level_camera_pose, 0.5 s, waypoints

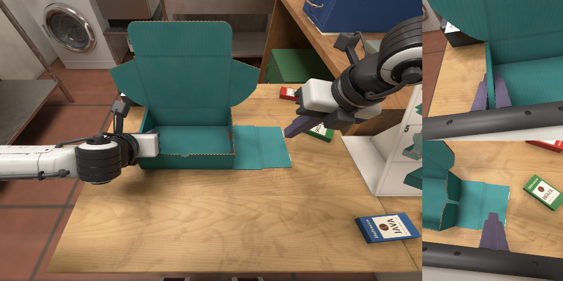R 195 355 308, -18 93 32, 98 20 -1, 0. L -184 434 369, 0 64 77, 100 0 0, 9. Base. Head 0 52. Camera 457, 0 78 62, 100 0 0
R549589327482593532598520499000 L454608342500564577600500500009 B500500500 E500500

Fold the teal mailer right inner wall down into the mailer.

R561601322471596501596529496000 L454609342500564577600500500008 E496498
